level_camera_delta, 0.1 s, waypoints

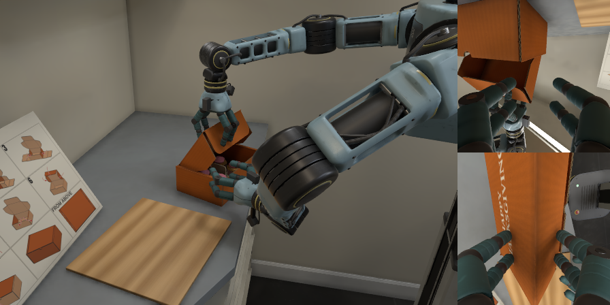R -24 432 966, 1 100 0, 86 -1 -50, 57, tips 19 -36 131, 19 37 131, -19 37 131, -19 -36 131. L 4 478 832, -63 2 78, -78 1 -63, 48, tips 19 33 131, 19 -31 132, -19 -33 131, -19 31 132. Base. Camera 1463, 1 45 89, 100 -3 0

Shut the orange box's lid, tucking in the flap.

R518527491515500523486t500503500i500497500m500495500r500504501 L506482445500500501533t500516500i500482500m500484500r500518500 B499500500
